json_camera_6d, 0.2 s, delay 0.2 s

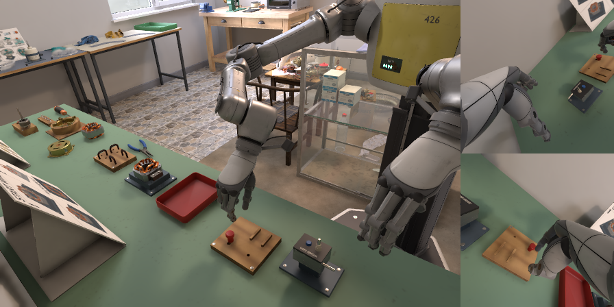R 23 143 734, 6 86 51, -64 43 -64, 19, tips 14 26 134, 17 75 135, 7 47 80, -11 43 71. L 260 104 470, 9 84 53, 84 -35 41, 104, tips 9 10 133, 25 -112 135, 6 -113 135, -11 -113 131. Camera 587, -8 -84 -53
{"right": {"position": [0.023, 0.143, 0.734], "rotation": [0.768, 0.292, -0.570, -0.638, 0.426, -0.642], "gripper": 0.019, "thumb": [0.014, 0.026, 0.134], "index": [0.017, 0.075, 0.135], "middle": [0.007, 0.047, 0.080], "ring": [-0.011, 0.043, 0.071]}, "left": {"position": [0.260, 0.104, 0.470], "rotation": [-0.532, -0.414, 0.739, 0.842, -0.348, 0.411], "gripper": 0.104, "thumb": [0.009, 0.010, 0.133], "index": [0.025, -0.112, 0.135], "middle": [0.006, -0.113, 0.135], "ring": [-0.011, -0.113, 0.131]}}

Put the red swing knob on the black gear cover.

{"right": {"position": [-0.002, 0.162, 0.705], "rotation": [0.768, 0.287, -0.573, -0.638, 0.421, -0.645], "gripper": 0.020, "thumb": [0.015, 0.025, 0.134], "index": [0.016, 0.076, 0.135], "middle": [0.006, 0.047, 0.081], "ring": [-0.011, 0.043, 0.072]}, "left": {"position": [0.260, 0.105, 0.470], "rotation": [-0.532, -0.414, 0.739, 0.842, -0.348, 0.412], "gripper": 0.104, "thumb": [0.009, 0.010, 0.133], "index": [0.025, -0.112, 0.135], "middle": [0.006, -0.113, 0.135], "ring": [-0.011, -0.113, 0.131]}}
